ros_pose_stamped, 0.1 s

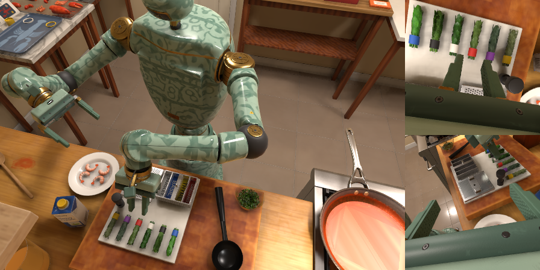R 511 -71 1160, 2 89 -46, 100 -3 -1, 110. L 602 180 1049, 41 9 -91, 22 -98 1, 29. Base. Camera 754 462 1740, -54 -28 -79, -47 88 1
right_pose: {position: {x: 0.5113, y: -0.0713, z: 1.1598}, orientation: {x: -0.613, y: -0.595, z: -0.370, w: 0.365}}
right_gripper: {position: 0.1100}
left_pose: {position: {x: 0.6023, y: 0.1798, z: 1.0486}, orientation: {x: -0.970, y: -0.110, z: -0.215, w: 0.020}}
left_gripper: {position: 0.0291}
base: {forward: 0.0000, left: 0.0000, turn_left: 0.000}

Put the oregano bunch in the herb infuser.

right_pose: {position: {x: 0.5117, y: -0.0713, z: 1.1596}, orientation: {x: -0.613, y: -0.595, z: -0.370, w: 0.365}}
left_pose: {position: {x: 0.6047, y: 0.1807, z: 1.0430}, orientation: {x: -0.970, y: -0.110, z: -0.216, w: 0.020}}
base: {forward: 0.0001, left: -0.0001, turn_left: 0.000}
